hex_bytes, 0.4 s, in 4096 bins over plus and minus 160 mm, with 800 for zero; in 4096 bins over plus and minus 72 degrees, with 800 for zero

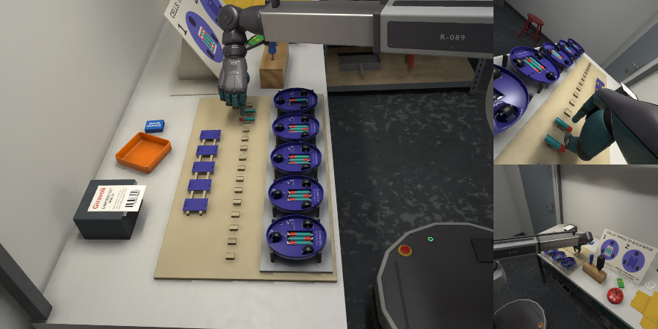R -83 724 979, 0 100 0, -11 0 -99, 8, tips 15 28 122, 15 67 123, 6 36 87, -9 31 79, -18 33 70. Base. Camera 778, -7 69 72, 100 10 0

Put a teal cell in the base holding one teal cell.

7FD7FF80C7FD8097E8E90800800800800800800800800800800800800800800800800800800
